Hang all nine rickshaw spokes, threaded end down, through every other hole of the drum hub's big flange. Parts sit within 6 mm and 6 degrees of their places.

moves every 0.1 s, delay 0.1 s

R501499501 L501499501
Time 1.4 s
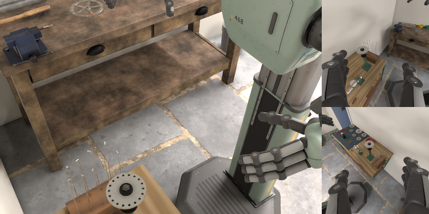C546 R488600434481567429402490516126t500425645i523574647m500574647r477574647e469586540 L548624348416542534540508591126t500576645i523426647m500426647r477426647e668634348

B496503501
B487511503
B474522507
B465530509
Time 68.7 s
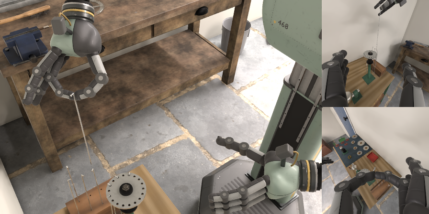C546 R464607357498567426400500503000t500491629i523578645m500505631r477582644e501557483 L531643341404521518519500598126t500576645i523426647m500426647r477426647e666591318

R534492469499496500500
R531498472499496500500
R528499475499496500500
R522499481500497500500
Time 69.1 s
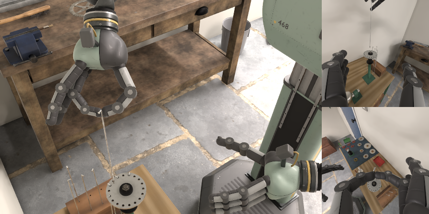C546 R476606345502566425400500498000t500491629i523578645m500505631r477582644e503557475 L531643341404521518519500598126t500576645i523426647m500426647r477426647e666591318

R517499486500497500500
R511500492499498500500
R506502497499499500500
R502504501
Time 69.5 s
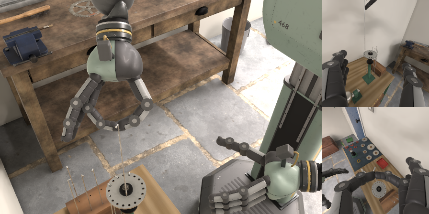C546 R483606339504566425400500494000t500491629i523578645m500505631r477582644e505557469 L531643341404521518519500598126t500576645i523426647m500426647r477426647e666591318

R501505502
R500506502
R501506502
R501504502
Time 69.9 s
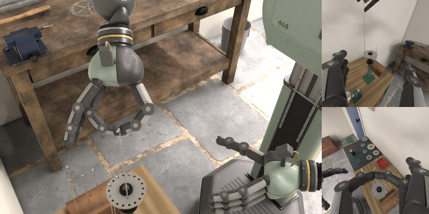C546 R483609339504566425400500494000t500491629i523578645m500505631r477582644e505558468 L531643342404521518519500598126t500576645i523426647m500426647r477426647e666591318

R501502502
hold
hold
hold
R500499502
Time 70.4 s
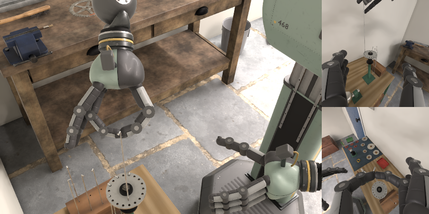C546 R483610339505566425400500494000t500491629i523578645m500505631r477582644e505559469 L531643341404521518519500598126t500576645i523426647m500426647r477426647e666591318

hold
R500499503
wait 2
R500499502
hold
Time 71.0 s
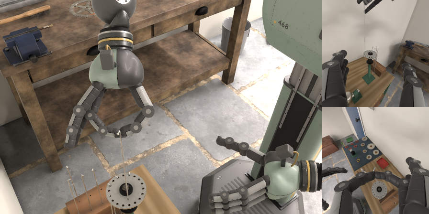C546 R483610339504566425400500494000t500491629i523578645m500505631r477582644e504559469 L531643341404521518519500598126t500576645i523426647m500426647r477426647e666591318

hold
R501499501
R501500500
R502503500
R502507500
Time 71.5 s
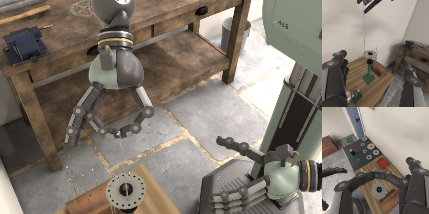C546 R483610338505566425400500494000t500491629i523578645m500505631r477582644e504559468 L531643341404521518519500598126t500576645i523426647m500426647r477426647e666591318

R501510501
R500511502
R500509503
R500505502
